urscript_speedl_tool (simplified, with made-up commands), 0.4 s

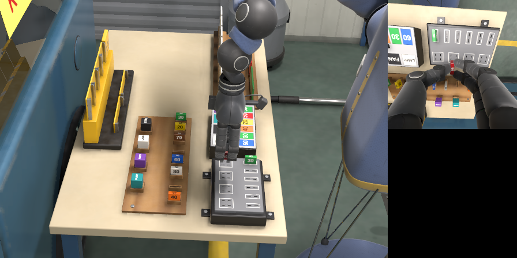R 104 947 1210, -2 100 -1, -4 -1 -100, 2, tips 0 -13 175, 15 11 177, -15 11 178. Camera 1067, 2 59 81, 100 -3 0

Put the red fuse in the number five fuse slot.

speedl(in_tool([0.146, -0.038, 0.060, 0.00, 0.00, 0.00]), a=5)
rq_move(255)
set_thumb([0.000, 0.000, 0.000])
set_index([0.000, 0.000, 0.000])
set_middle([0.000, 0.000, 0.000])
